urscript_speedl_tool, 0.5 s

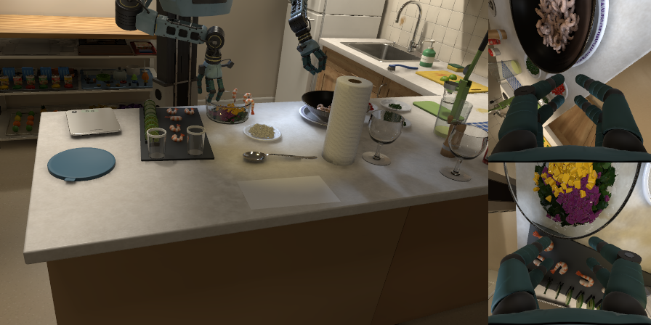R -84 546 1541, -6 99 14, 57 15 -81, 53, tips 19 -35 131, 19 35 131, -19 35 131, -19 -35 131. L 375 497 1846, 49 81 -32, -66 58 47, 15, tips 19 16 131, 19 -15 131, -19 -16 131, -19 15 131. Base. Camera 1570, 4 47 88, 100 -9 0

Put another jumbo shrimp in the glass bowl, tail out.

speedl(in_tool([-0.218, 0.069, 0.041, -0.21, 0.34, -0.06]), a=5) # right
rq_move(133) # right
set_thumb([0.000, 0.000, 0.000]) # right
set_index([0.000, 0.000, 0.000]) # right
set_middle([0.000, 0.000, 0.000]) # right
set_ring([0.000, 0.000, 0.000]) # right
speedl(in_tool([0.001, 0.000, 0.000, 0.00, 0.00, 0.00]), a=5) # left
rq_move(222) # left
set_thumb([0.000, 0.000, 0.000]) # left
set_index([0.000, 0.000, 0.000]) # left
set_middle([0.000, 0.000, 0.000]) # left
set_ring([0.000, 0.000, 0.000]) # left
set_base([0.000, 0.000, 0.000])
